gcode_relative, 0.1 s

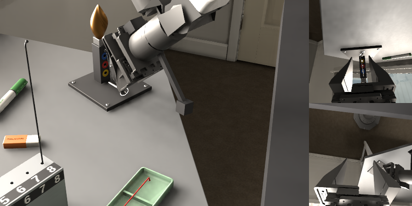R 310 -107 188, 3 2 -100, 1 100 2, 75. L 439 82 38, 62 -37 -69, 51 86 -1, 46. Camera 200 814 518, 21 -80 -56, -96 -26 2

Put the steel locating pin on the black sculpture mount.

T2 G91 G1 X-6.2 Y3.5 Z14.4 A-0.1 B-0.2 C0.0 S46.4
